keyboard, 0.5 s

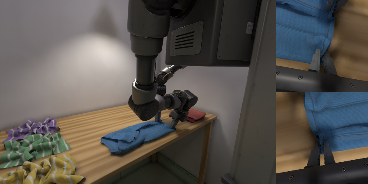R 139 376 864, -3 100 -8, -78 -8 -62, 11. L 215 374 765, -29 92 25, 78 7 62, 10. Base. Camera 391, 0 21 98, 100 -2 0

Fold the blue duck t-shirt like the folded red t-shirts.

R> a3 s2 l1 x4 L> a3 s2 x4
